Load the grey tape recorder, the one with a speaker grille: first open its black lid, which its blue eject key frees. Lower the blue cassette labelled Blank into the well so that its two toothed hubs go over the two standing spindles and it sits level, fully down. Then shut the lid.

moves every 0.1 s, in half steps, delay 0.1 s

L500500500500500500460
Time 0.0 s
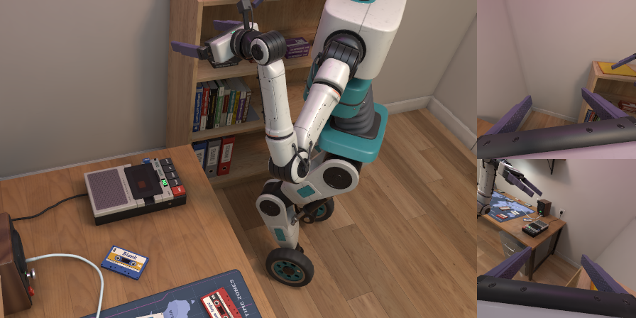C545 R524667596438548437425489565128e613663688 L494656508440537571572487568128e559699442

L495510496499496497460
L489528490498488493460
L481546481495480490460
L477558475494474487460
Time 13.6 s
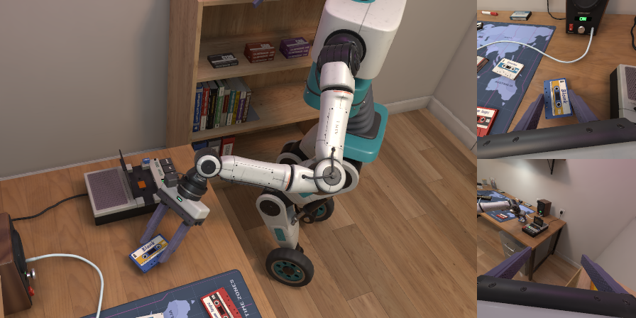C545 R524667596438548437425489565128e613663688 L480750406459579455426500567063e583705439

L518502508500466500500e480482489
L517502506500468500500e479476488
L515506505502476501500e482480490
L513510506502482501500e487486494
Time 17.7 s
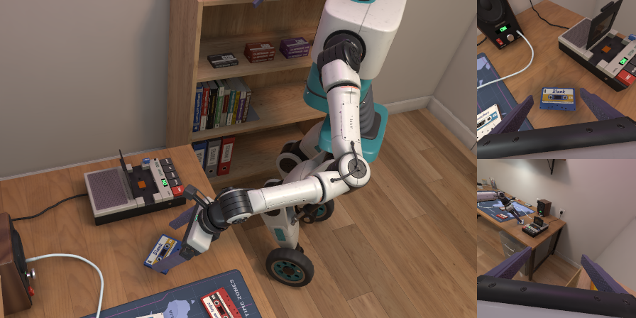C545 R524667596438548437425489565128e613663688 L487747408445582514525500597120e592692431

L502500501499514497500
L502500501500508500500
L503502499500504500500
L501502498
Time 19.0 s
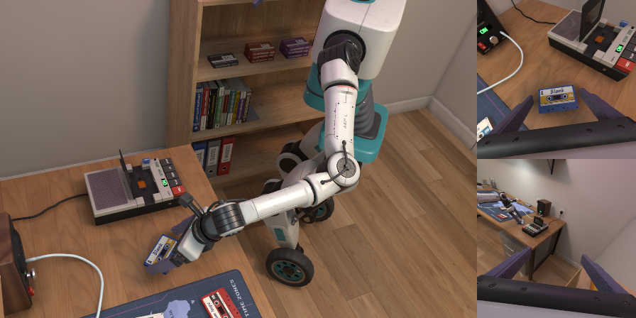C545 R524667596438548437425489565128e613663688 L485753409448583521538500593120e586692431

L500508500
hold
hold
L500500500500500500460
L500500500500502500460
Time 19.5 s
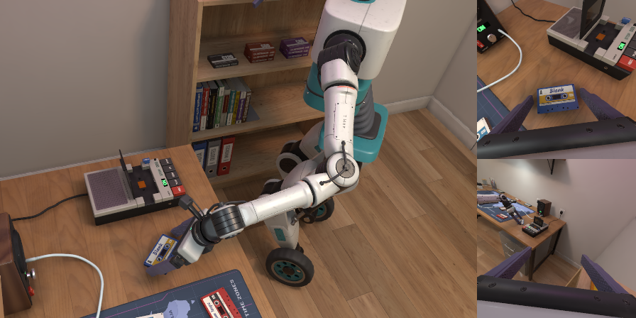C545 R524667596438548437425489565128e613663688 L485755409448583521537500593120e586693431

L500500500500502500460
L498498499500500500460
L498498499500500500460
L500500500500500500490
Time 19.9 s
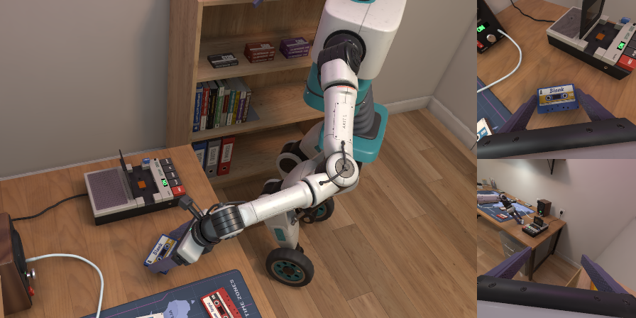C545 R524667596438548437425489565128e613663688 L485755409448583521538500592099e585693431

L500500500500500500490
L500500500500500500490
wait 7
L499478504500498500500
L498456512500492500500
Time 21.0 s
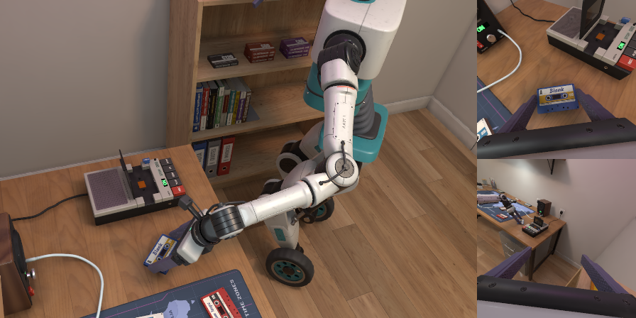C545 R524667596438548437425489565128e613663688 L485755409448583521538500592099e585692431

L497450527500482500500
L493450540500472500500
L490450549502466501500e532504505
L488452555502464501500e518520510
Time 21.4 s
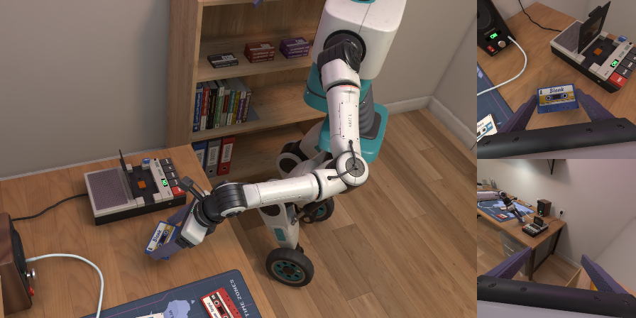C545 R524667596438548437425489565128e613663688 L484745414446583514525501597099e592690430

L485458556502462501500e504516508
L482466559500462500500
L475476574500466500500
L466486588503468499500
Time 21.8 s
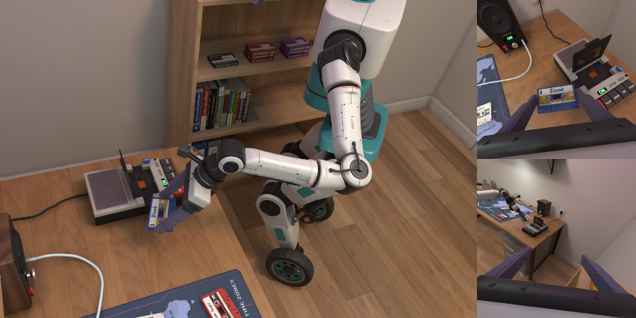C545 R524667596438548437425489565128e613663688 L481735427444583497497501600099e593693432

L460494594503470499500
L458502593502470501500
L461504584502472501500
L463504570502476501500
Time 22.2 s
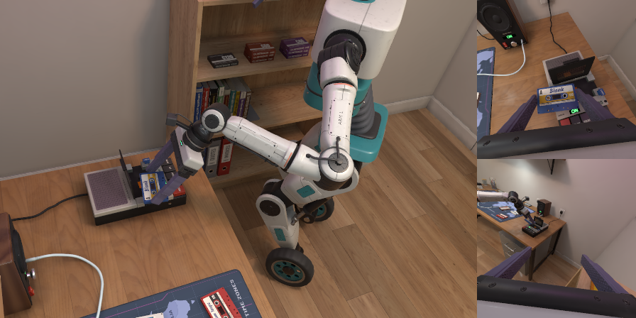C545 R524667596438548438425489565128e613663688 L473734447446583484473501596099e579687430

L471508541502486501500
L478512514
L487510502
L494504498502500501500
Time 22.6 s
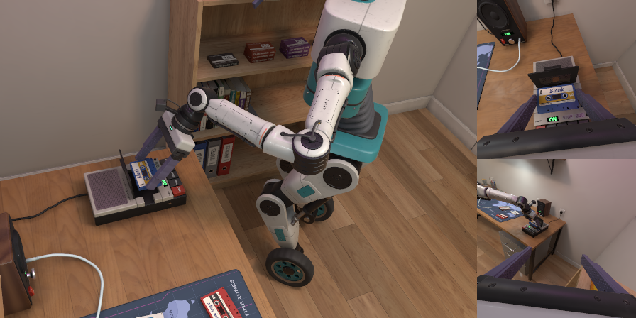C545 R524667596438548438425489565128e613663688 L467735457448583478462501592099e564675430

hold
L500500500
hold
L500500500500498500500
hold
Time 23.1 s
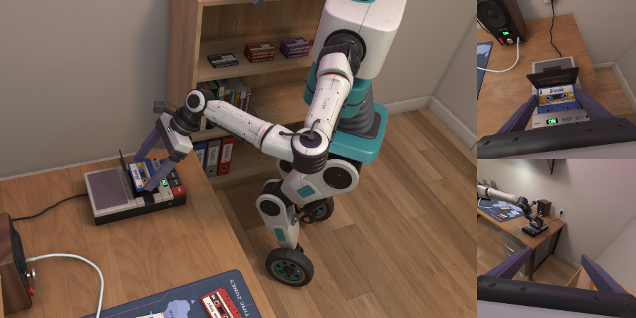C545 R524667596438548437425489565128e613663688 L466736457448583479462500592099e564675430

hold
L496512499
L494524498e489482501
L496524499
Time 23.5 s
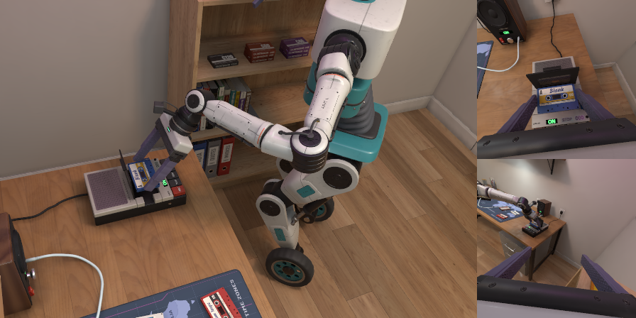C545 R524667596438548437425489565128e613663688 L466737457448583478461500592099e563674430

L500520500
L500516500
L500516500
L500516500
